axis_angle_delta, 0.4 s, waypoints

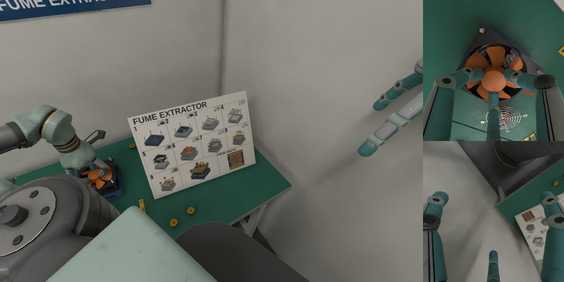R 449 -56 433, 0 0 -100, 0 100 0, 142, tips 0 -82 147, 71 41 147, -71 41 147. L 133 600 95, 3 4 -100, 59 -81 -1, 36, tips 0 27 146, 22 -13 146, -23 -13 146. Base. Head 38 46. Camera 87 52 645, 55 43 -72, 62 -79 0

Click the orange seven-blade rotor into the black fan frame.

right position: 0.0 0.0 0.0; rotation: 0.70 -0.72 -0.01 0.1
left position: 0.1 0.0 -1.8; rotation: 0.59 -0.80 -0.07 0.1; gripper: 2.2; thumb: 0.0 -0.9 -0.3; index: -0.9 0.6 -0.4; middle: 1.0 0.7 -0.4
base: 0.0 0.0 0.0
